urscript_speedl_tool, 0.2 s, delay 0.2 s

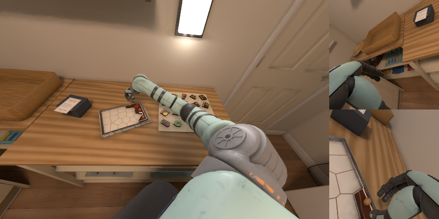R -173 504 526, 0 100 0, -76 0 64, 24, tips 12 21 104, 20 58 105, 5 58 105. L -519 277 -130, 0 100 0, 67 0 -74, 81, tips 13 10 103, 18 -89 104, 3 -90 105. Base. Head -42 42. Camera 578, 7 73 68, 100 -9 0

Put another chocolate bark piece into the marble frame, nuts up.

speedl(in_tool([-0.141, -0.168, -0.011, 0.01, 0.03, 0.63]), a=5) # right
rq_move(180) # right
set_thumb([0.000, 0.000, 0.000]) # right
set_index([0.000, 0.000, 0.000]) # right
set_middle([0.000, 0.000, 0.000]) # right
speedl(in_tool([0.000, 0.002, -0.001, 0.00, 0.00, 0.00]), a=5) # left
rq_move(0) # left
set_thumb([0.000, 0.000, 0.000]) # left
set_index([0.000, 0.000, 0.000]) # left
set_middle([0.000, 0.000, 0.000]) # left
set_base([0.000, 0.000, 0.00])
set_head([0.00, 0.00])
